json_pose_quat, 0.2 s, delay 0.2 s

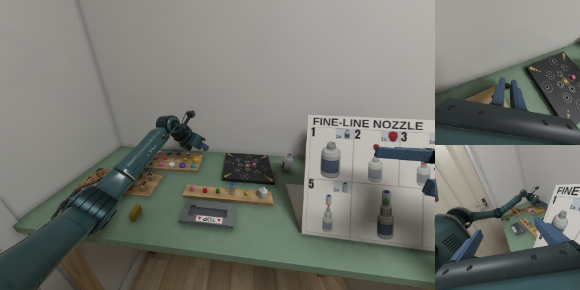R 388 -229 1062, 12 99 -7, 99 -12 -12, 110. L 722 200 879, 63 -39 -67, -53 -85 0, 12. Base. Camera 119 19 1212, 87 18 -46, 20 -98 0
{"right": {"position": [0.388, -0.229, 1.062], "rotation": [0.482, -0.574, -0.453, -0.483], "gripper": 0.110}, "left": {"position": [0.722, 0.200, 0.879], "rotation": [0.110, 0.879, -0.250, 0.390], "gripper": 0.012}, "base": [0.000, 0.000, 0.000]}

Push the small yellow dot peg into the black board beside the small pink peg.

{"left": {"position": [0.731, 0.110, 0.893], "rotation": [0.120, 0.874, -0.270, 0.386], "gripper": 0.000}}
